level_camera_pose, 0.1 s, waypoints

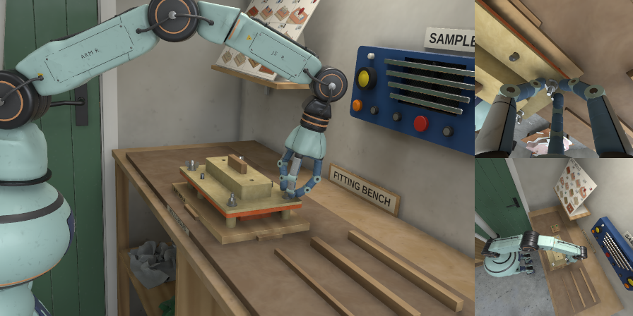R 145 367 1000, -22 98 0, 57 13 -81, 22, tips 0 -22 148, 15 9 147, -10 14 146. Base. Camera 475, 2 29 96, 100 -6 0
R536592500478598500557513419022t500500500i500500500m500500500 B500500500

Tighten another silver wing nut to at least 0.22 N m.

R537592501478598499587519454018t500518493m481484501
